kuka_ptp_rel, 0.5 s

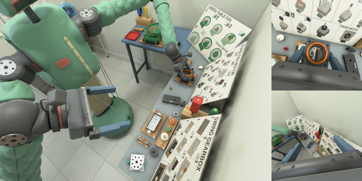R joints 59 34 -27 123 -100 78 6, 693 -61 525, 38 79 -48, 90 -43 0, 110. L joints 75 84 -99 126 -141 54 69, 652 487 91, 59 7 -81, 13 -99 0, 78. Torso joints 706. Camera 880 -112 824, -49 32 -81, 73 65 -18

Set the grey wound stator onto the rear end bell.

R: PTP_REL {A1 -0.06, A2 0.03, A3 0.04, A4 -0.06, A5 0.05, A6 -0.03, A7 -0.09}
L: PTP_REL {A1 -1.06, A2 2.78, A3 0.35, A4 -0.59, A5 -0.06, A6 -2.10, A7 -1.37}
L: GRIP(66.8)
